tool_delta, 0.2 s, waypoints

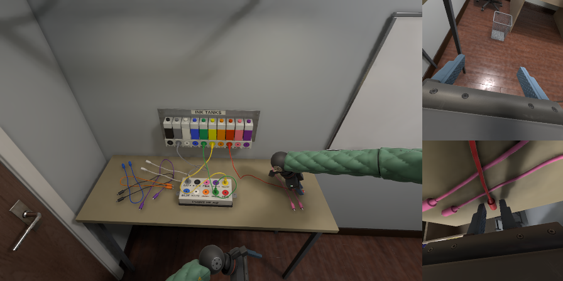R 425 804 575, 59 80 -13, 22 0 98, 26. L 180 861 249, 86 50 -4, -4 0 -100, 99. Base. Camera 1674, 0 65 76, 100 0 0

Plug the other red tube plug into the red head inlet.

R500500499500500500474 L500500500 B500500500
